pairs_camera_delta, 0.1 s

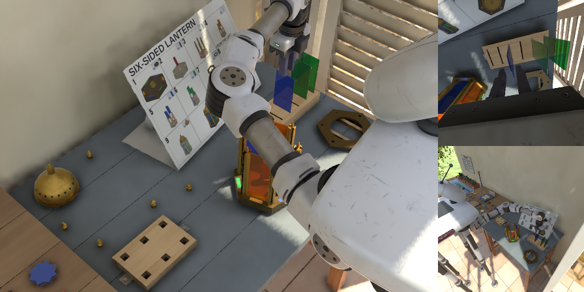R 179 -205 1513, -1 69 72, 66 -54 52, 21. Base. Camera 1123, 1 -69 -72

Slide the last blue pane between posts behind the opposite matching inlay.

position x=-1 y=+15 z=+16 rotation rx=-0.1 ry=+0.0 rz=+0.0
